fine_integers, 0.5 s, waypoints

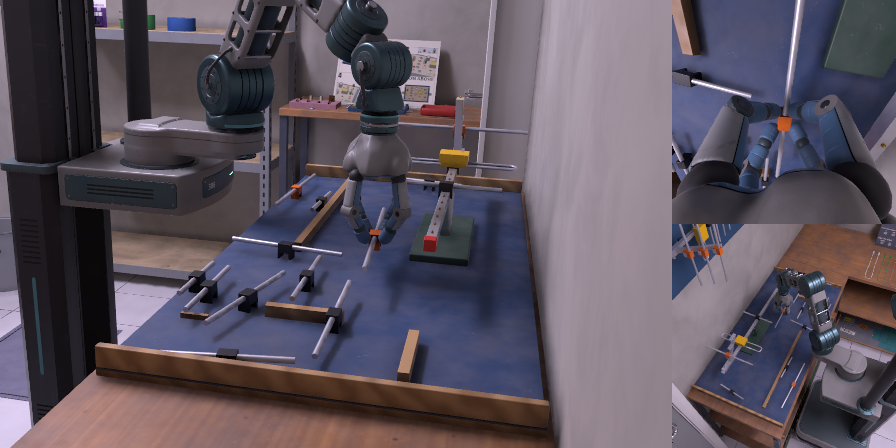R 536 -242 82, 1 0 -100, 80 -59 1, 22, tips 0 -19 156, 20 0 156, 0 22 157, -23 0 158. Base. Camera 696 -1387 445, -18 94 -29, 98 20 3
53646,-24225,8206,27992,14110,120,2156,0,-1866,15631,1973,0,15631,0,2190,15743,-2282,0,15775,0,0,0

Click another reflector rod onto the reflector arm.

52581,-13189,16876,24673,19413,73,454,0,-1522,15513,1292,100,15369,-100,900,15146,-873,100,15173,-1,1,4
